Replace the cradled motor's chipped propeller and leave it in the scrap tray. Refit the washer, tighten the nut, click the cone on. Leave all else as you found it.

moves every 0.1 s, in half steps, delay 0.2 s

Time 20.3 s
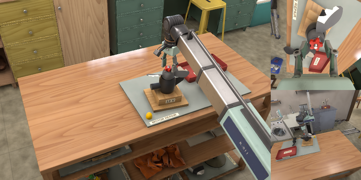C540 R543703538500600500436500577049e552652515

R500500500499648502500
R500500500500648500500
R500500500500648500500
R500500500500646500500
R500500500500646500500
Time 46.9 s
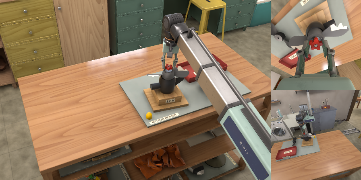C540 R543701538500600500400500501037e552650515

hold
hold
hold
R500484500
R503466499500502500500
R515448495500508500500
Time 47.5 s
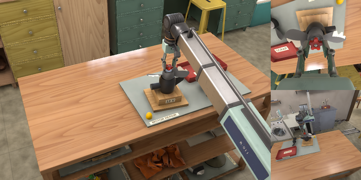C540 R543701538500600500403500477037e552650515

R534444489500518500500
R568458480500536500500
R598478471500552500500
R620506464500562500500
R626526461500566500500
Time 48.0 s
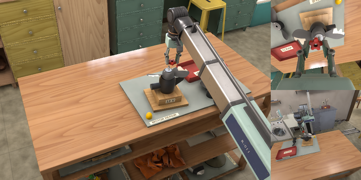C540 R547692536500600500401500485037e556642514

R622550463501566498500
R613570467499566497500
R592596472499566497500
R572614478498566499500
R548626486500566500500
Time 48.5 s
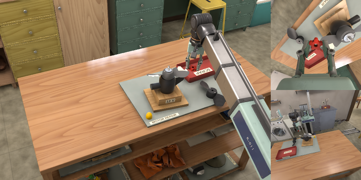C540 R572698529499600500405499531037e578648506

R530634491500566500500
R515638495500566500500
R507638497500566500500
R503634499500556500500
R500624500501544498500
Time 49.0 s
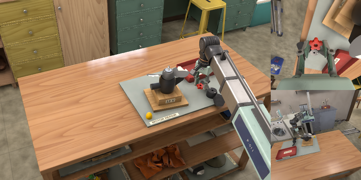C540 R582724526500600500429500571037e587670502

R500598500
R498570499500512500500
R498542499
R500528500
R500514500
